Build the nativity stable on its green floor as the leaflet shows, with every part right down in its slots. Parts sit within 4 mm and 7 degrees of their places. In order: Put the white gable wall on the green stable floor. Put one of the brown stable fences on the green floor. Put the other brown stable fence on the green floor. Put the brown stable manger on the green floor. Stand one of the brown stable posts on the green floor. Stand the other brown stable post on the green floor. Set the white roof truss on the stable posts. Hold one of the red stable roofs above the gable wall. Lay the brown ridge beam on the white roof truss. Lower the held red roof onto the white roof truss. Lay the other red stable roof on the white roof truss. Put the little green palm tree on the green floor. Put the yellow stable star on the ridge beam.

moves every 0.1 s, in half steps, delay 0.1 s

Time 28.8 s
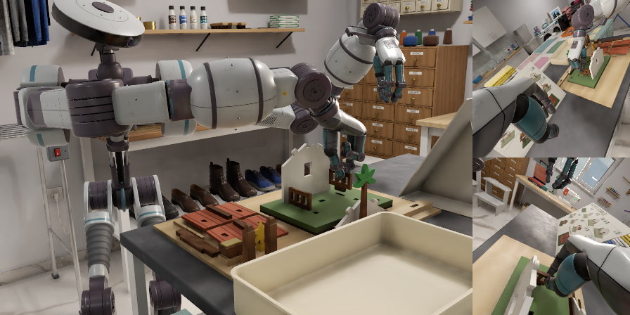C514 R567578519504600504589494545000t521546652i525568655m509555579e431532488 L612542588499600500489500599025t521465654i530420655m506420655e561568671

hold
hold
R500502503
R499504504
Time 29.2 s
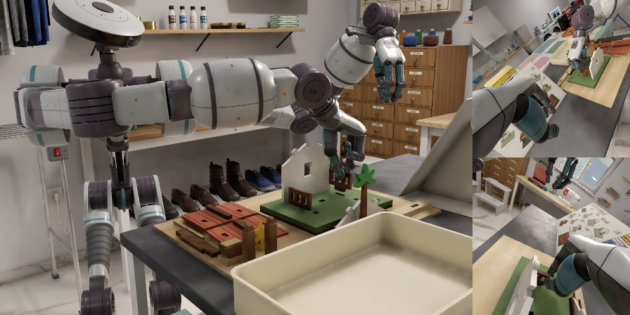C514 R567578520504600504589494545000t522546653i525568655m509556578e431532488 L612542588499600500489500599025t521465654i530420655m506420655e561568671

R499508504501500498500
R500510503
R500512500
R500510500
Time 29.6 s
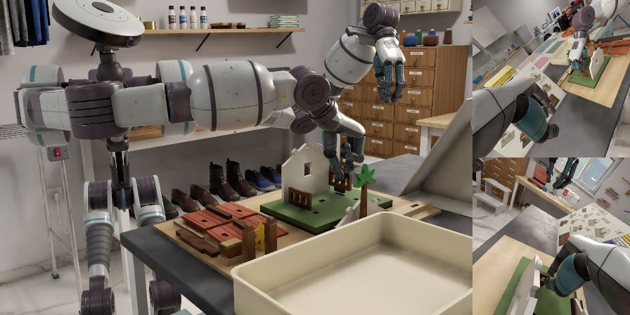C514 R567579521505600505589493545000t522546653i525568655m509556578e430534488 L612542588499600500489500599025t521465654i530420655m506420655e561568671

R500510500
R500510500
R500510500
R500510500
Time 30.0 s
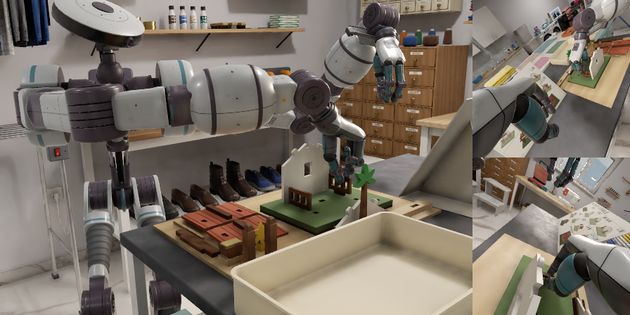C514 R567581521505600505589494545000t521546653i525568655m509556578e430535488 L612542588499600500489500599025t521465654i530420655m506420655e561568671

R500508500
R500508500
hold
hold
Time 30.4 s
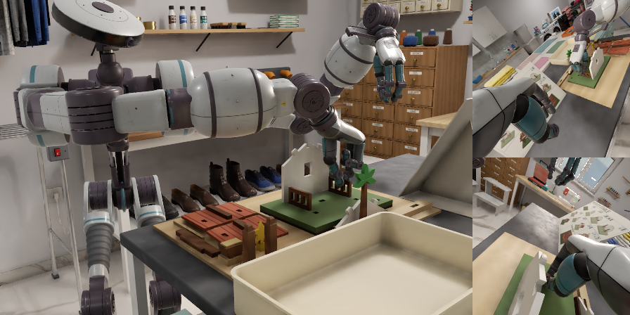C514 R567583520505600505589493545000t521546652i525568655m509556578e430536488 L612542588499600500489500599025t521465654i530420655m506420655e561568671

hold
hold
Lt500505501i499493502m500504497
Lt500519503i497477503m501518483
Lt501532502i495465501m502525461
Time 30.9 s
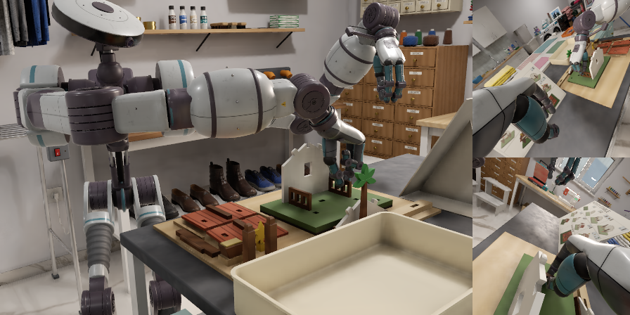C514 R567583520505600505589493545000t521546652i525568655m509556578e430536488 L612542588499600500489500599031t521470655i529411657m506426650e561568671

Lt500542497i493460496m502518451
Lt500533496i494472495m502508457
Lm501501478
Lm500501490
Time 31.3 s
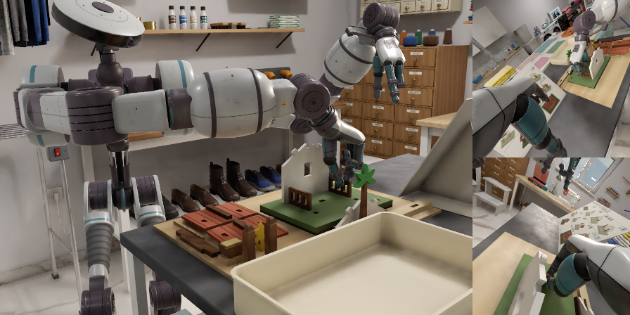C514 R567583520505600505589493545000t521546652i525568655m509556578e430536488 L612542588499600500489500599083t521512652i522372653m509445596e561568671

hold
hold
Rt503510497i502491497 Lt501498501i500502501
Rt501503499i501497499 L500500497500502500500t500495501i499505501
R500500500t500499500i500501500 L493500483500508500500t500492501i499508501
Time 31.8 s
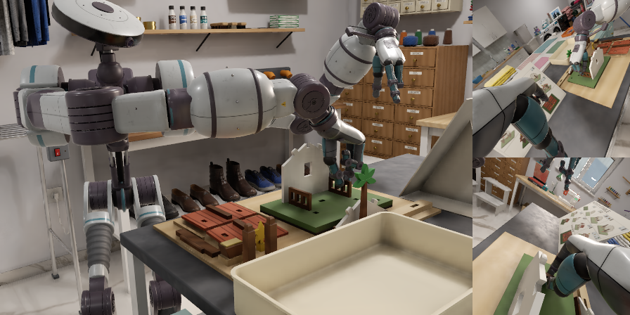C514 R567583520505600505589493545000t521546653i525568655m509556578e430536488 L612542588499600500489500599083t521513652i522373654m508446593e561568671

L486500464500514500500t500489501i500510501
Rt500499500 L475500438500524500500t500488501i500510500
R500498500t500499500i500501500 L465500416500534500500i500510500
R500488500t500497500i499503500e500490500 L456502405500540500500i500510500
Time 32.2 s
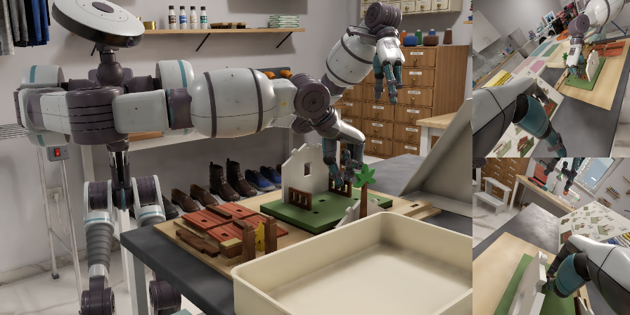C514 R567583521505600505589494545000t521544653i525570655m509556578e430536488 L609542579500600500501500600063t521500656i521386655m508446593e564565666

R498474499t501494500i499508499m500498503e497478500 L453502402499542502500t500498498i500511500
R495460490500504497500t500495500m500499505 L450504405499540502500t500495499i500511500
R489448482501508496500i499505500m500499510 L449504407497540500500t500492500i500511500
R471444461501516496500t500500501 L446506407497542500500t500490500i501510500
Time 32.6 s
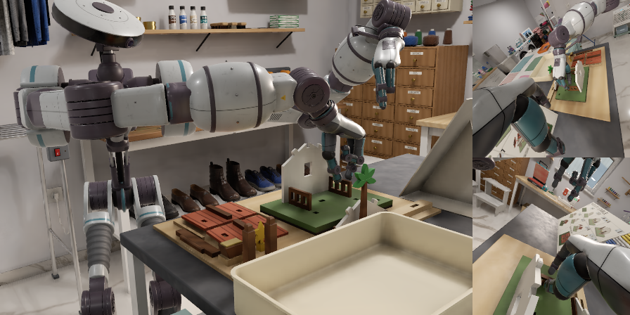C514 R567577520506600504590493544006t521538653i524577654m509554582e428531487 L599542560500600500529500596052t522495653i521399655m508446593e570558657

R452442439502524494500m500500505e429456459 L444506406499542502500t500489500i501511500
R433446428504528493500i500499500m500500503e406454449 L443508407499542502500t500490500i500505500
R419454429504530493500m500500503e390454449 L440510407499540502500t500490500i500505500
R407464437504530493500e382452452 L440510410499540502500t500490500i500503500
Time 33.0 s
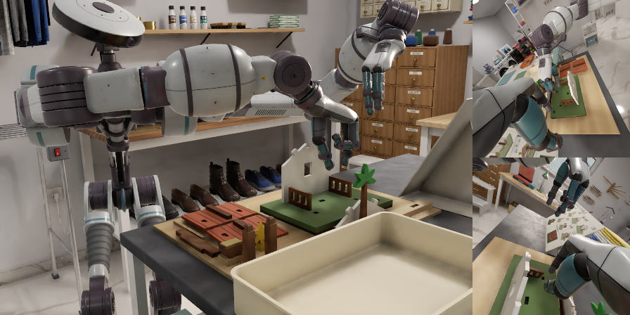C514 R557566508511599504595488528006t521539654i523578655m509554589e411522478 L588544541500600500556500583034t521483653i522409655m508446593e575549646

R402468445502530494500m500500503 L439510412499540502500t500495500i500501500
R394480454502530494500 L438512413499542502500t500497499i501507499m500500499
R391486460501528493500e374456474 L436512415497542500500i500501500m500499500
R386494466501528493500 L436514415497540500500t500497500i500501500m500500501
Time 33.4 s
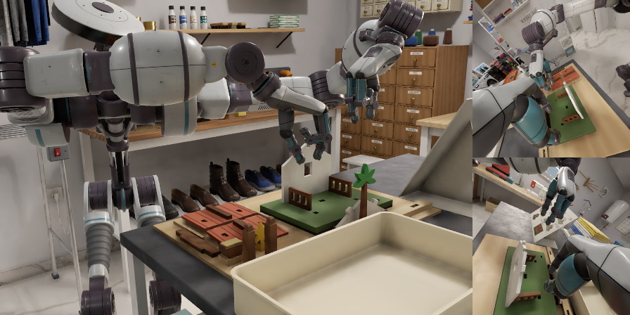C514 R537560497517599502598483507006t521539654i523577655m509554592e386513470 L576546523499600500577501564025t521475653i523414655m508446592e578538633

R385498473501530493500 L434516415499540502500t500497500i500502500m500500501
R384506483500530494500e378472494 L432516416500540500500t500491499i501510498m500500497e507454407
R385510489500530494500e384480499 L432518416500542500500t500499500i500499500m500500499
R388522494500528494500e391496500 L433518419499540502500t500499500m500500501
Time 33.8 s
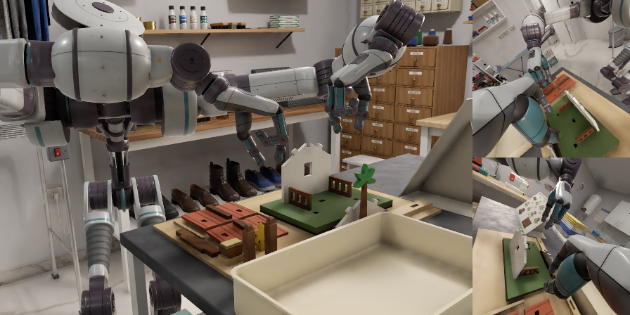C514 R514560492523597498596477487006t521539654i523577655m509554593e361507469 L562549506499600500592501539017t522470653i523419654m509446591e580529615

R398528498500526494500e402512499 L433518419499540502500m500500502
R424530502500522497500 L430520419500540500500
R452530503500516500500 L428522421500542500500
R480520501 L430522422499542502500
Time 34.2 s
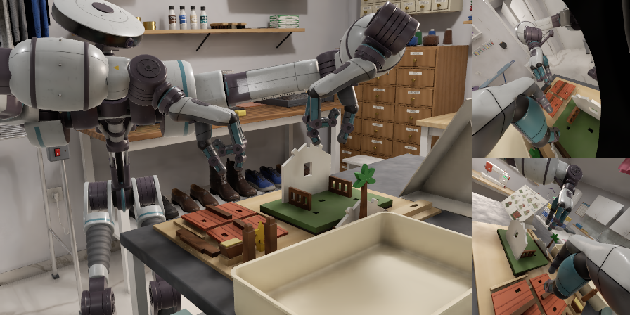C514 R496565491526596493592473470006t521539654i523577655m509554593e346510468 L548553490499600500599501512021t521471653i523413655m509446593e578521594

R494510500 L430526425499540502500
L427526425498540499500e469484390
R502500501500500500500 L423526427498540499500e465494389
R500500500 L423528427500542500500e457494388
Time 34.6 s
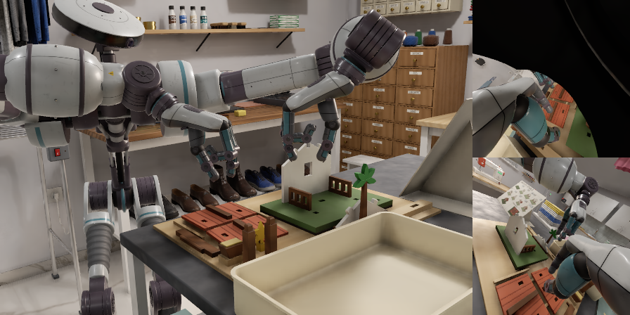C514 R494567491525596492591474469006t521539654i523577655m509554593e345511468 L534558475498600500598502483021t521471653i523413655m509446593e571518571

L425532428500540500500e452496388
L423534430500540500500
L422536434500540500500
L422536434498542499500
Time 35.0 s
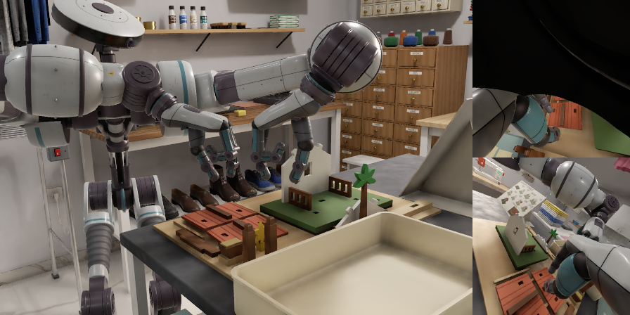C514 R494567491526596492591473468006t521539654i523577655m509554593e345511468 L518565461498600501590502456021t521471653i523413655m509446593e561518549

L424542438498542499500
L425550442498540499500
L432554450500536500500
L453550466500530500500
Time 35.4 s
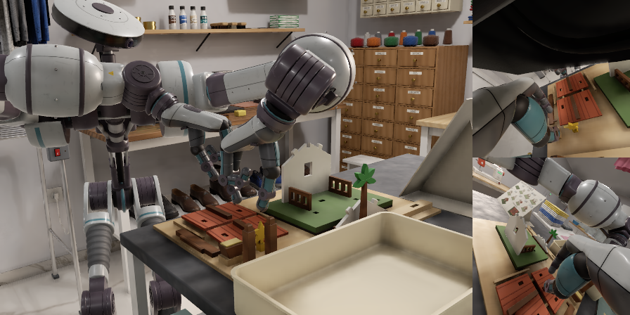C514 R494567491526596492591473468006t521539654i523577655m509554593e345511468 L503574449498600501573502432021t521471653i523413655m509446593e547520530

L473540482498522499500
L490524494
hold
hold
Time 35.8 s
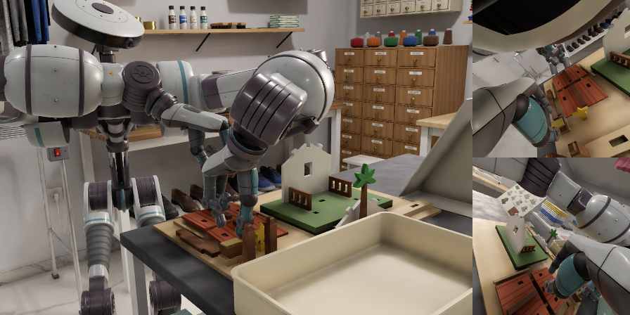C514 R494567491526596493591473469006t521539654i523577655m509554593e345511468 L497581445499600502564502423021t521471653i523413655m509446593e543522525

hold
hold
hold
L500510500
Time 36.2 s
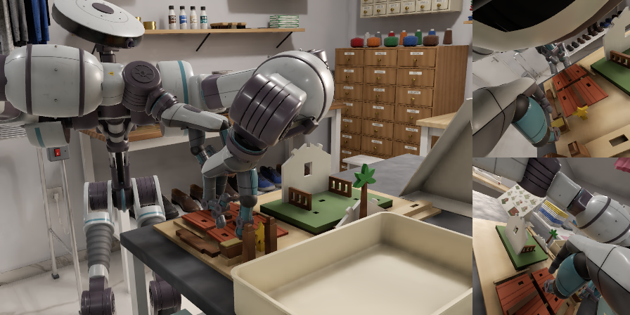C514 R494567491526596493591473468006t521539654i523577655m509554593e345511468 L497581445499600501564502423021t522471653i523413655m509446593e543522525

L501522498500502503500e503520500
L501534498e503528497
L501536498t500499500i500501500
L500530500t500496500i500505500
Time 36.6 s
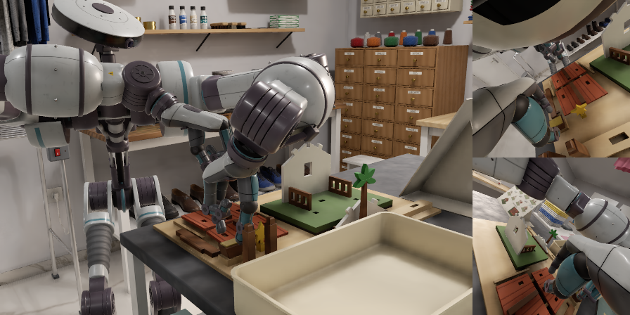C514 R494567491526596492591473468006t521539654i523577655m509554593e345511468 L497585445498600501563503423021t521471653i523413655m509446593e544526525

L499524502
L499512502t500496500i500505500
L500504500t500497500i501505500
Li501505500
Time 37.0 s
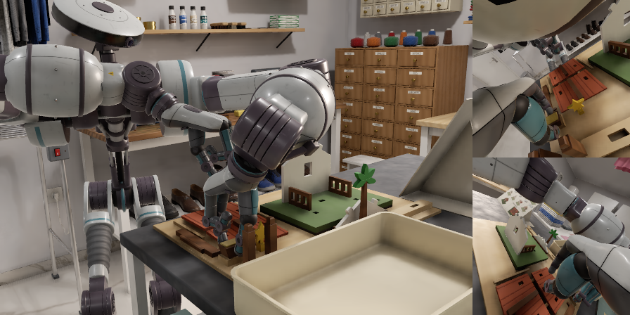C514 R494567491526596493591473469006t521539654i523577655m509554593e345511468 L497589445498600501563503423014t522467653i523418655m509446593e544528525

Lt500497500i501505500
Li500505500
Lt500501500i500501500
Lt500497499i500505498m500500499
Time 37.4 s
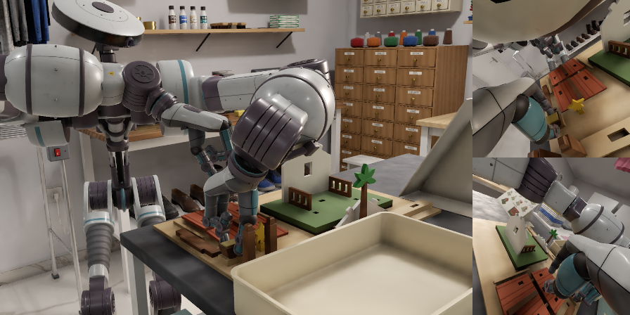C514 R494567491526596492591473469006t521539654i523577655m509554593e345511468 L497589445498600501563502423011t522465653i523422655m509446593e544528525

Lt500493498i501508497m500501496
Lt500490498i501510497
Lm500500496
Lm500500496
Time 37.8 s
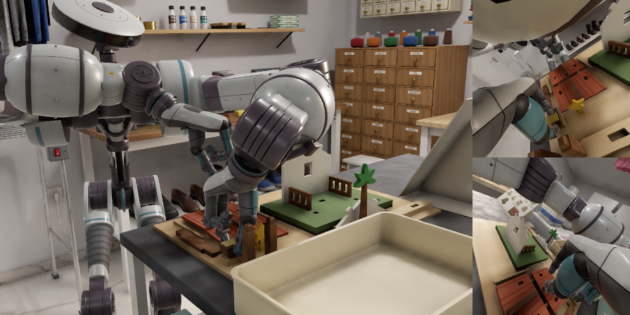C514 R494567491526596493591473469006t521539654i523577655m509554593e345511468 L497589445498600501563502423009t522465653i524423654m509446590e544528525

L500494500t501491498m500500496
L500482500m500500496
L500468500
L500454500m500500496
